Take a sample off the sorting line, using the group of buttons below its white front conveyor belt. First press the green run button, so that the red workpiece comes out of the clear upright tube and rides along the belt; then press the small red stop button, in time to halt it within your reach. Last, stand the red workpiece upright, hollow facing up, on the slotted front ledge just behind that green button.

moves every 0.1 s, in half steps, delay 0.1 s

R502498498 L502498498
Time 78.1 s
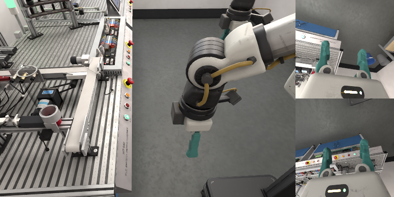C544 R569578393500600500506500400072e628481367 L525591311500600500506500400072e592502291

R502502498 L502502498
R502512498e500514500 L502512498e500514500
R502524498e500528500 L502524498e500528500
R502536498e500538500 L502536498e500538500
R502546498e495542503 L500546498e496544501
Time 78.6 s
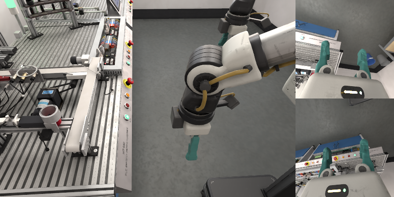C544 R569583393500600500506500400072e628484368 L526595311500600500506500400072e592505291

R502550498e493544503 L500550498e496548501
R500544498e498542502 L502544498e498544500
R502538498e500542500 L502540498e500540500
R502538498e500542500 L502538498e500542500
R502542498e498542502 L502542498e498544500
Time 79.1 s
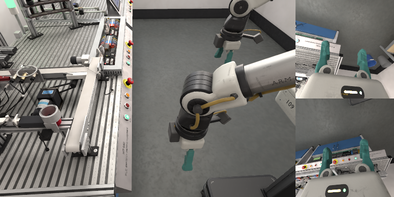C544 R569595393500600500506500400072e627495368 L525608311500600500506500400072e592517292

R502542498e498542502 L502542498e498542500
R502540498e500540500 L502540498e500542500
R502538498e500542498 L502536498e500540500
R502536498e500542500 L502536498e500540500
R502538498e500542500 L502538498e500542500
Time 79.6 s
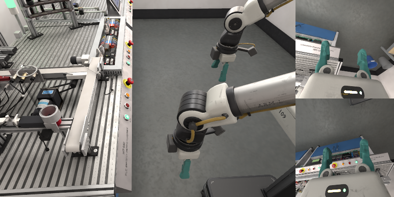C544 R569607393500600500506500400072e627506368 L525619311500600500506500400072e592528292

R502540498e500542500 L502540500e500544500
R502536498e502542498 L502536500e500542500
R502524498e507540495 L502526498e504536499
R502510498e505524497 L502512498
R502502500
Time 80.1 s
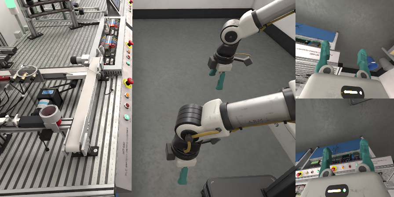C544 R569616393500600500506500400072e628517367 L526629311500600500506500400072e592539292

L500498498
hold
hold
R483510495498520508500
R463522491499542516500
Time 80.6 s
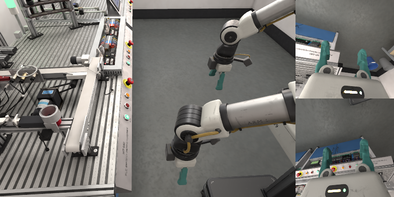C544 R569616393500600500504500400072e628518367 L525629311500600500506500400072e592539291

R449530490496556522500
R441534489493564525500
R437536488488572528500
R434538485484578532500
R427540486478582532500
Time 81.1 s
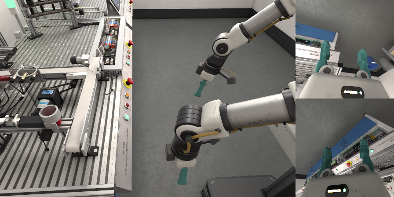C544 R551627390476597499444485418072e617521373 L525629311500600500506500400072e592539291

R421540485471584535500
R419540487465586536500
R421542487460586537460
R421542487454586536460
R421534487448584537460e480598659
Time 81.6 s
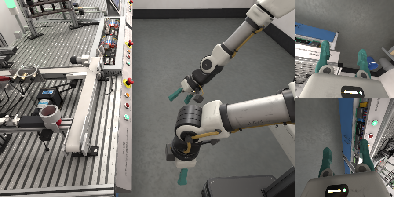C544 R532638387450586499415450481072e605527384 L525629311500600500506500400072e592539291

R417528488439580541500e490632661
R416524490437576543460e495660642
R422524491435568541463
R429524490433562540500
R432522491432556538500
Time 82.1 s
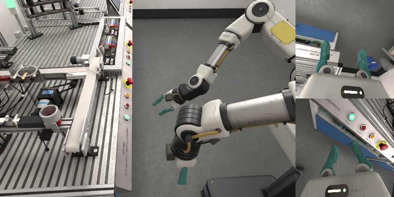C544 R510647384424565500451442565032e600561419 L525629311500600500506500400072e592539291

R438520492434548536500
R446518494439542533500
R452516495443534532500
R458512494448528529500
R466510496457522524500
